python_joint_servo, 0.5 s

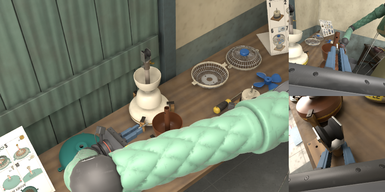R joints 41 30 -92 112 -157 28 20, 498 172 41, 20 79 -57, 97 -24 0, 26. L joints 3 97 -49 106 13 72 -139, 481 531 301, 19 -98 0, -98 -19 0, 9. Torso joints 856. Camera -432 891 1440, 65 -28 -70, -45 -89 -6
right.servo_j([0.716, 0.531, -1.603, 1.947, -2.733, 0.494, 0.357])
right.gripper.move(0.026)
left.servo_j([0.058, 1.698, -0.854, 1.845, 0.225, 1.263, -2.424])
left.gripper.move(0.009)
torso.move(0.856)

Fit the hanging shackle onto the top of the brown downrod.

right.servo_j([0.769, 0.527, -1.575, 2.025, -2.621, 0.571, 0.274])
right.gripper.move(0.000)
left.servo_j([0.058, 1.697, -0.854, 1.844, 0.225, 1.264, -2.422])
left.gripper.move(0.000)
